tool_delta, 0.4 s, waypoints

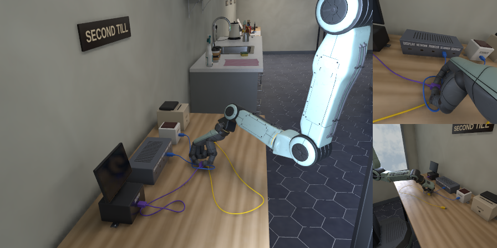R 30 647 1088, -14 92 -36, -82 10 57, 0, tips 21 43 128, 25 69 131, 8 53 82, -13 49 74. Base. Camera 668, -2 38 92, 100 5 0

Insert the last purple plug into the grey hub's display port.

R507492497486504536501t505525485i505475482m500500495r500502495
